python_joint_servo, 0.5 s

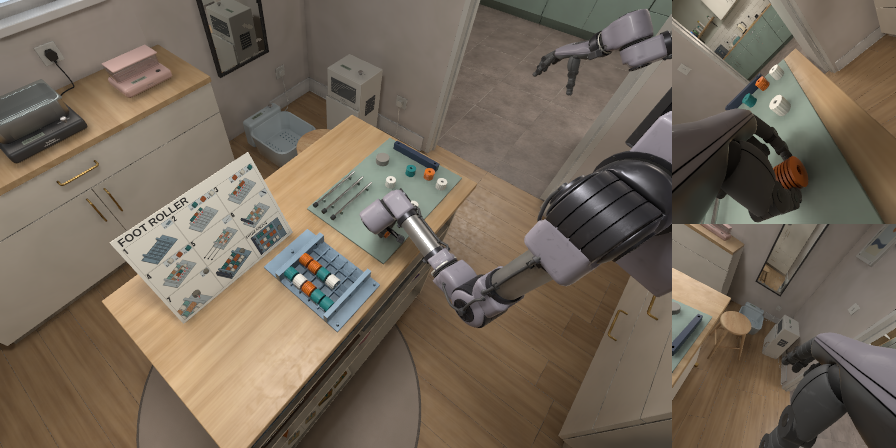R joints -30 114 127 40 -34 81, 487 -386 1201, 0 0 -100, 100 0 0, 96, tips 15 -12 123, 26 105 124, 5 106 125, -16 106 122, -40 102 103. L joints 3 4 94 36 -75 -68, 458 209 884, 12 4 -99, -44 90 -2, 18, tips 15 -23 124, 22 -68 125, 5 -45 63, -12 -43 56, -28 -40 51. Torso joints 781. Base. Camera -32 679 1837, 50 -29 -81, -50 -86 0
right.servo_j([-0.529, 1.987, 2.211, 0.691, -0.586, 1.414])
right.gripper.move(0.096)
right.move_thumb(0.015, -0.012, 0.123)
right.move_index(0.026, 0.105, 0.124)
right.move_middle(0.005, 0.106, 0.125)
right.move_ring(-0.016, 0.106, 0.122)
right.move_little(-0.040, 0.102, 0.103)
left.servo_j([0.051, 0.072, 1.643, 0.626, -1.304, -1.187])
left.gripper.move(0.018)
left.move_thumb(0.015, -0.023, 0.124)
left.move_index(0.022, -0.068, 0.125)
left.move_middle(0.005, -0.045, 0.063)
left.move_ring(-0.012, -0.043, 0.056)
left.move_little(-0.028, -0.040, 0.051)
torso.move(0.781)
base.move(0.000, 0.000, 0.000)

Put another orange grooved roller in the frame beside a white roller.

right.servo_j([-0.528, 1.988, 2.211, 0.693, -0.586, 1.413])
left.servo_j([0.211, 0.132, 1.493, 0.752, -1.556, -1.023])
left.gripper.move(0.004)
left.move_thumb(0.017, -0.033, 0.122)
left.move_index(0.021, -0.059, 0.123)
left.move_middle(0.005, -0.044, 0.063)
